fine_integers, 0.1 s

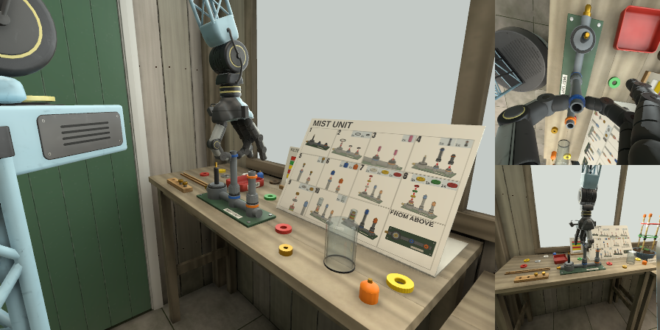R 503 -204 156, 1 -2 -100, 87 -50 2, 21, tips 0 -25 157, 30 94 176, 0 20 160, -30 94 176. Camera -216 -460 312, 93 28 -23, 28 -96 -1
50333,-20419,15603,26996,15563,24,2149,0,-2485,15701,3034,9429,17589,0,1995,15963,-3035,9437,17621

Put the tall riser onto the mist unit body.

50206,-20590,15504,29886,8830,-71,687,0,-1479,15252,3034,9434,17583,0,109,14978,-3034,9473,17624
